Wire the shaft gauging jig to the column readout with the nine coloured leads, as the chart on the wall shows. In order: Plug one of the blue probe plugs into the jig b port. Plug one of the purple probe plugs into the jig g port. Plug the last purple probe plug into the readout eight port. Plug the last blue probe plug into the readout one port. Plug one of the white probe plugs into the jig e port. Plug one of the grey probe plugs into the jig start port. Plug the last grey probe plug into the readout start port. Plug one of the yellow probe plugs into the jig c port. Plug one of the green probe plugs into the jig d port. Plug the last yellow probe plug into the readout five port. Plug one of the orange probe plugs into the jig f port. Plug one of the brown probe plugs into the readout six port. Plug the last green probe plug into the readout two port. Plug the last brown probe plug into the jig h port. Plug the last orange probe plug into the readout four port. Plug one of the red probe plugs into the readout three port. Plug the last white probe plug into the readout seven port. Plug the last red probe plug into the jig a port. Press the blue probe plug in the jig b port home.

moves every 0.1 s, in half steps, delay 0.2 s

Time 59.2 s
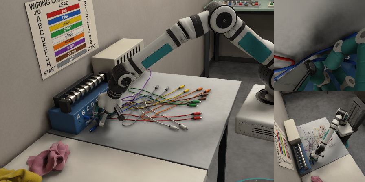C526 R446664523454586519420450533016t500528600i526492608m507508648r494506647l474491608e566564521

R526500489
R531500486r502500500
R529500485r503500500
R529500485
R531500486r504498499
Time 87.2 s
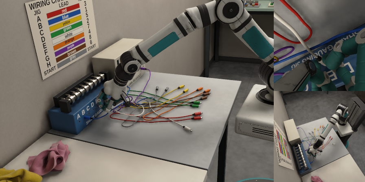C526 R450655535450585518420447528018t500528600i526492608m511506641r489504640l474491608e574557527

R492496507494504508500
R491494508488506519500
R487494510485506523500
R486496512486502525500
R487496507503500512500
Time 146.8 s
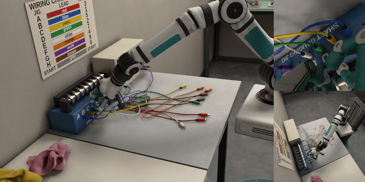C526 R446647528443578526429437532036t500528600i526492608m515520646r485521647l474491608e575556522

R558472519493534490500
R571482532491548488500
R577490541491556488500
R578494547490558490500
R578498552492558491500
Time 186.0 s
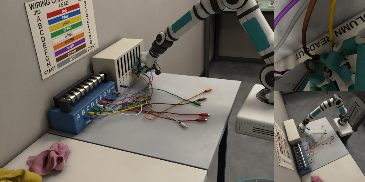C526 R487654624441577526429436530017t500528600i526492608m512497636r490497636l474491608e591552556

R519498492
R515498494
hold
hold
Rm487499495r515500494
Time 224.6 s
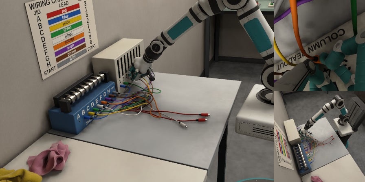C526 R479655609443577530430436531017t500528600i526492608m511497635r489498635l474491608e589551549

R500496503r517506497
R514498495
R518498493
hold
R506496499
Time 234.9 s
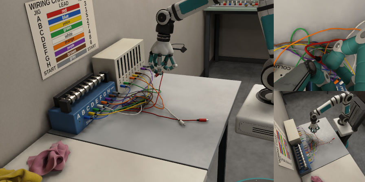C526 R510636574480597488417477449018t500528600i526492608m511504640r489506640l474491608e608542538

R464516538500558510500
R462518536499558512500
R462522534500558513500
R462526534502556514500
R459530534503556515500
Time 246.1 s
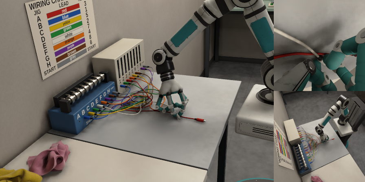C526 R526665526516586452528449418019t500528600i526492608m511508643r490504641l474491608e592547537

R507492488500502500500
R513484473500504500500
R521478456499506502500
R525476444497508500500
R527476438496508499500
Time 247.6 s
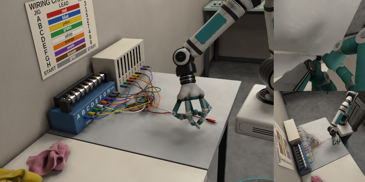C526 R540654488509584446513445417018t500528600i526492608m512505641r490504641l474491608e615540527

hold
hold
hold
hold
hold
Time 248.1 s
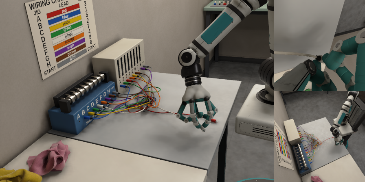C526 R542652482508583445511444418018t500528600i526492608m512505641r490504641l474491608e619539527

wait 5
R504492491497502500500
R508484483496504499500
R511480473494506501500
R515480464493506500500
R518480461493506500500
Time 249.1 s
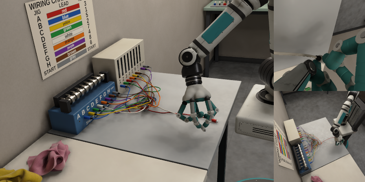C526 R543651480507582443509443419018t500528600i526492608m512505641r490504641l474491608e620539527

R516482467493506500500
R513480500500506500500
R508478539507502500500
R503478575507500500500
R497480599507500500500
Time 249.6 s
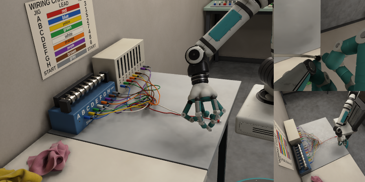C526 R546646473504580440505440420018t500528600i526492608m512504641r490504641l474491608e626539527

R492482610507500500500
R488486611507504500500
R486490610507514500500
R486492610508524499500
R486494610508530499500
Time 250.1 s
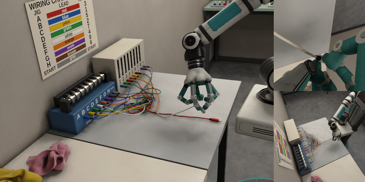C526 R544641500501583445503445417018t500528600i526492608m512504641r490504641l474491608e632539527

R485496609508534499500
R484496606508538499500
R483498605508540499500
R481498604507540498500
R481500601507542498500
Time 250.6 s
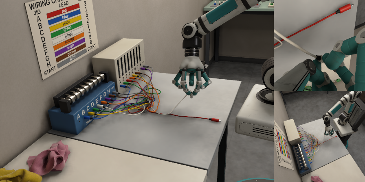C526 R540640529486587452476450417018t500528600i526492608m512504641r490504641l474491608e632539526

R479502600507544498500
R479502600505546496500
R475502599504546498500
R474504596504546498500
R474506593504548498500
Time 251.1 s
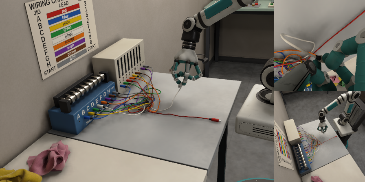C526 R534640553473589463447454429018t500528600i526492608m512504641r490504641l474491608e628539528

R472506592503548500500
R471506591503548500500
R469508590503548500500
R469510587502550501500
R467510586502550501500
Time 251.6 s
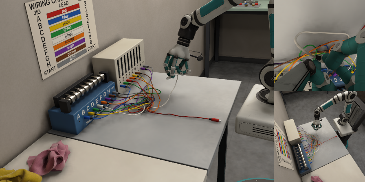C526 R525642581461590480419456461018t500528600i526492608m512504641r490504641l474491608e619539536

R464510583500550503500
R461512581500550503500
R460516578502550504500
R459516577502550504500
R456518574504550505500
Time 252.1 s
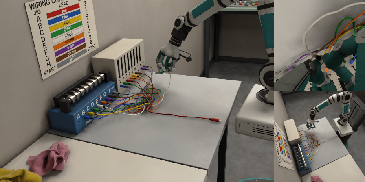C526 R515645604455589500411455502018t500528600i526492608m512505641r490504641l474491608e609542545

R453520572504550505500
R454522563504546505500
R456522554504538505500
R464520540504522505500
R475516526
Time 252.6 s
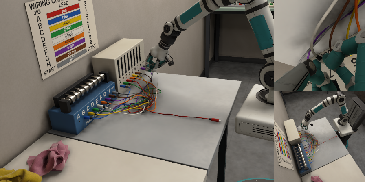C526 R502651624457588521422452539018t500528600i526492608m512505642r490504641l474491608e597548554

R487508513
R498502503502500501500
hold
R503498500502500501500
hold
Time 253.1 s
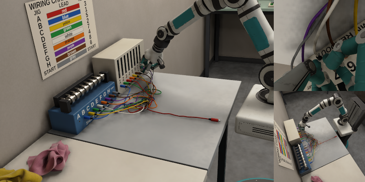C526 R497655629457586525425450543018t500528600i526492608m512506642r490503641l474491608e594551556

hold
hold
hold
R500496503500482503500
R500496507502466504500
R498498509502474504500
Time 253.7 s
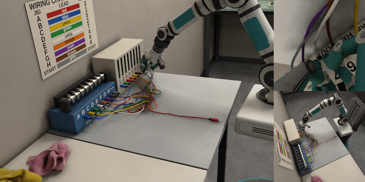C526 R497655629456586526425449543018t500528600i526492608m512506642r490503641l474491608e594551556

R496500505
R496498502
R496496502
R495498504
R494498505499500502500
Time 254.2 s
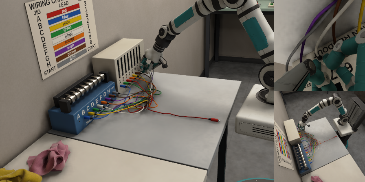C526 R496654630451585519420447530018t500528600i526492608m512506642r490503640l474491608e593552559

R492498507494502508500
R491496508489504517500
R489496511485506523500
R485496513486504525500
R486498512503502512500
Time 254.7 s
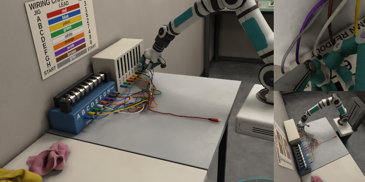C526 R494654630446583516424444533017t500528600i526492608m513504640r491501639l474491608e593553560

R488496506524500498500
R489496501534500491500m481504496
R490496503536502490500m481505497
R489496504532502491500m481506497
R489494504525500494500
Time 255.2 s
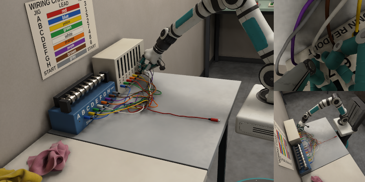C526 R492654632443578525427437527018t500528600i526492608m514499638r492497636l474491608e593552558

R490494507509500502500
R491496508491500508500
R493496510481500511500
R493496510480500513500
R490496510486502509500
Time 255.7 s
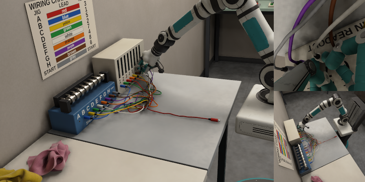C526 R491654632443577531426436522018t500528600i526492608m514499638r492496636l474491608e592552558

R491496508494502505500
R500496503
R514498495
R518498493
R512496497
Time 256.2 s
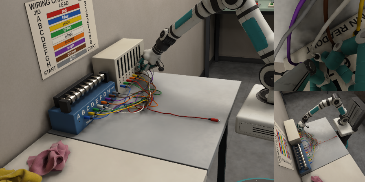C526 R491654632440576524429435528017t500528600i526492608m513500638r491498637l474491608e593552559

hold
hold
Rm500505499r500505500
R504496501m503508500r497508500
Rm502509500
Rm501509500r497507500
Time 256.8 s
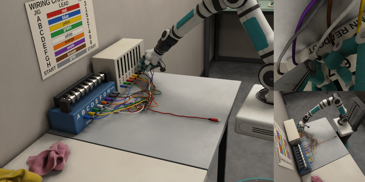C526 R493654631440576524429435528019t500528600i526492608m514507641r491504640l474491608e594551559

Rm504511502r494511503
Rm502507504r495510505
Rm500503504r498507505
Rm497499502r501504504
Rm498499502r503504503
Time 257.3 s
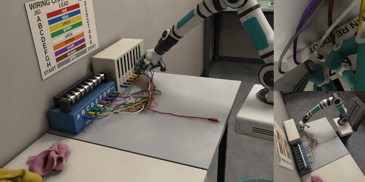C526 R493654631440576525430435528033t500528600i526492608m517519643r486515641l474491608e594551559

Rr503506503
Rr503509504
Rr500512504
R502494497498498499500r498514504
R514480488498492496500r496514503
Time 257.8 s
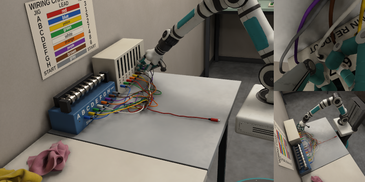C526 R493654631440576525430435529034t500528600i526492608m515519646r487518647l474491608e595551558

R531464476498484493500r495512502
R553460457497466490500r494506499
R567468443497450488500r499494498
R569476437499442489500r502490498
R567484433499438489500r504491499
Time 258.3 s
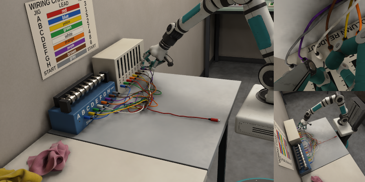C526 R503647622441580509421440512042t500528600i526492608m515519646r482529648l474491608e603546554

R565490429499436489500r503494499
R563492427501436488500
R561494423502436491500m499500500
R560496422503436492500
R555498421503436492500
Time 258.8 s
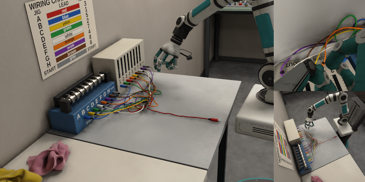C526 R520644602452585479422448464035t500528600i526492608m515519646r485520647l474491608e610543548

R552500419502436494500
R550502418502436494500
R548500418502436497500
R544502416502436497500
R543504414502436497500
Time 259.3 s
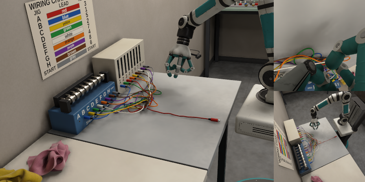C526 R534645580475588460454453425035t500528600i526492608m514519646r485520647l474491608e614541542

R540506415501436498500
R538506414500436500500
R536506414500436500500
R533506414500436500500
R533508414498436499500
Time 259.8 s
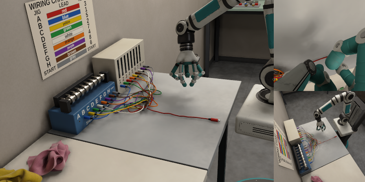C526 R545646556502590456505456411035t500528600i526492608m514519646r485520647l474491608e617539535

R530510415498436499500
R526512414497436498500
R523514417497436498500
R520518417497436498500
R518520421496438499500
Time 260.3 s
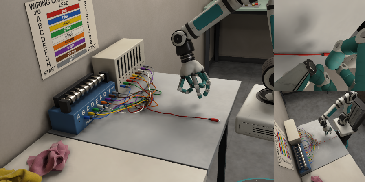C526 R552649535526589463550455426035t500528600i526492608m514519646r485520647l474491608e618539532

R512524429495442496500
R508530440495450496500
R503534460495472496500
R504534478497492498500
R503522492
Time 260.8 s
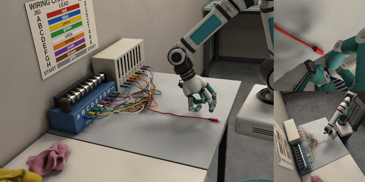C526 R556658515545587480579450464035t500528600i526492608m514519646r485520647l474491608e608541528

hold
hold
hold
R500508500
R498518499500502500500
